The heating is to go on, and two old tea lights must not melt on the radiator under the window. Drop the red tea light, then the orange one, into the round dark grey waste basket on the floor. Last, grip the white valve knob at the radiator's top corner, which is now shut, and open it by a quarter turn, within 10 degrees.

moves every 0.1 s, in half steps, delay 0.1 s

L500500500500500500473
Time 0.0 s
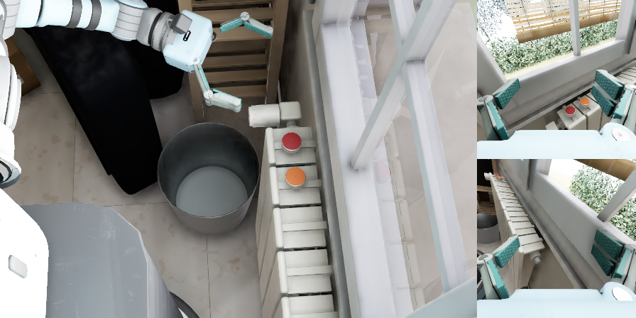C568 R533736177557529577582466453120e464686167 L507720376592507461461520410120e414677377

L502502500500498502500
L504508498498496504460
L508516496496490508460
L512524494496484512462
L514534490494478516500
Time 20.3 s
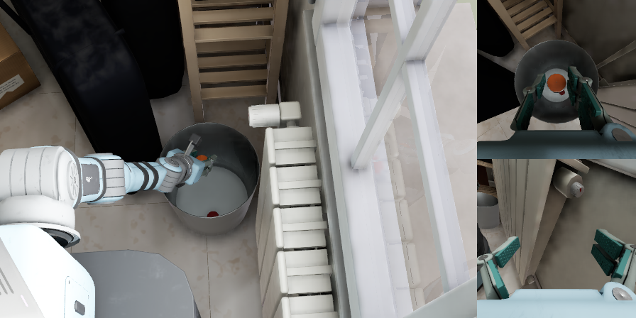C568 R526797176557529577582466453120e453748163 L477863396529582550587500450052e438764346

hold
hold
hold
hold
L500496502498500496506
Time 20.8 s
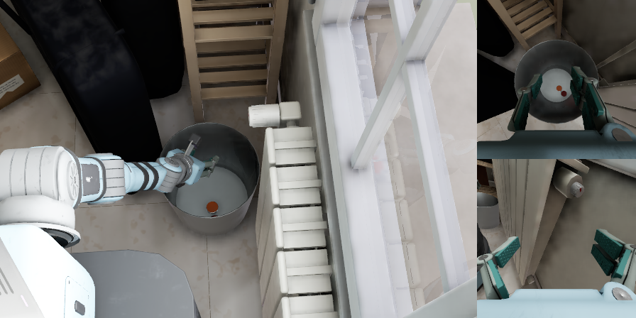C568 R526797176557529577582466453120e453748163 L477863396529582550587500450052e438764346

L502492502496500492514
L506486502492500484500
L508480500487498478500
L512470500485498470500
L512464498483500468500
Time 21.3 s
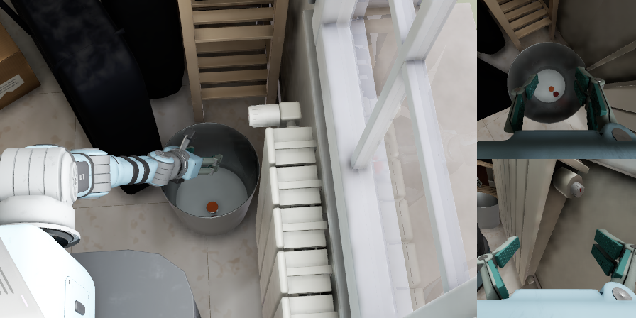C568 R526797176557529577582466453120e453748163 L479859396538581544586485452066e431764348

L510458496481500466500
L510452496479500465503
L510448494479502467500
L510444492477502467500
L510440492475500467500
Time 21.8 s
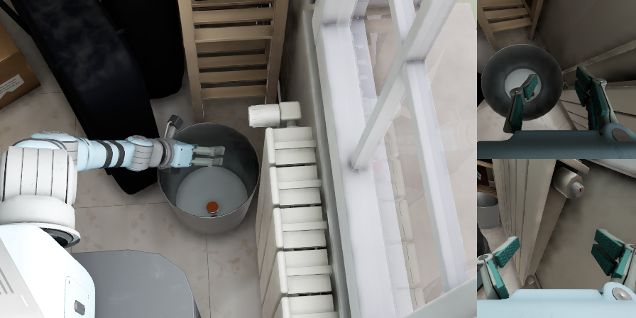C568 R526797177557529577582466453120e453748163 L481846394564572529576449459069e415757356

L510436494475500467500
L510436492477500469500
L510432490475498469500
L510430490475498469500
L510428488477498467500
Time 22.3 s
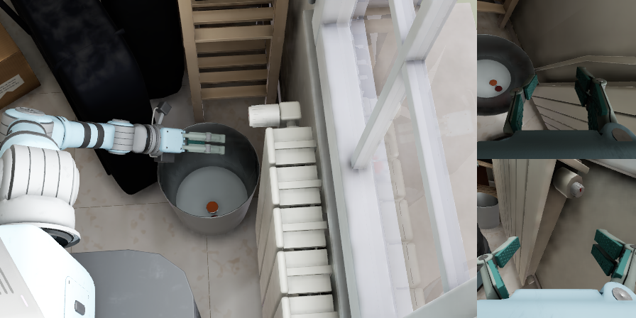C568 R526797177557529577582466453120e453748163 L483830392580558517560425473069e407750361

L508428486477498467500
L506428486477498467500
L504424486475498467500
L504424486477498467500
L508424486477498467500
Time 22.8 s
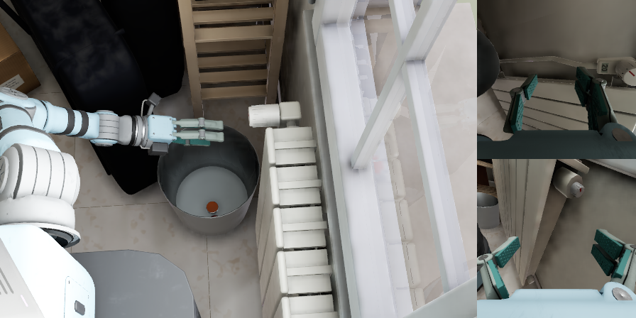C568 R526797177557529577582466453120e453748163 L485811388593537509537407493069e400742366

L516422488477498467500
L526418489475498467500
L534418489475498469500
L542426491475498471500
L550430493477498475500
